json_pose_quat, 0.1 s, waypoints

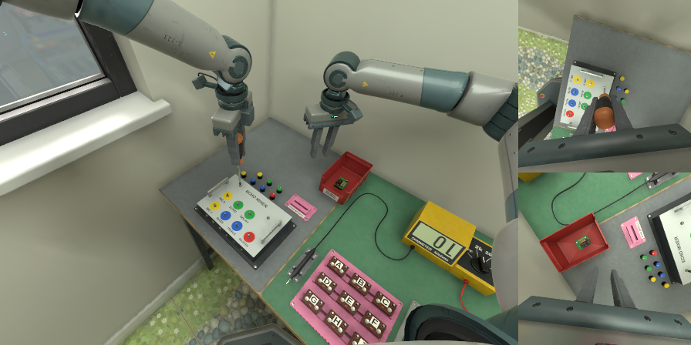R 605 -312 123, 0 0 -100, 1 100 0, 30. L 585 -54 180, 0 0 -100, 86 -51 0, 29. Base. Head -12 49. Camera 133 -18 629, 64 -13 -76, -21 -98 0
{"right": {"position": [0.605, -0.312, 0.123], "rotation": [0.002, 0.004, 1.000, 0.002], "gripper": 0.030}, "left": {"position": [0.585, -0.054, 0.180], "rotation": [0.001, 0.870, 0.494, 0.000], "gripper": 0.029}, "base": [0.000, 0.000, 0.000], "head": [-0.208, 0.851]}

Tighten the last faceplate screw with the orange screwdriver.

{"right": {"rotation": [0.003, 0.011, 1.000, 0.003]}, "left": {"position": [0.584, -0.055, 0.170], "rotation": [0.000, 0.918, 0.396, 0.000], "gripper": 0.000}, "head": [-0.206, 0.851]}
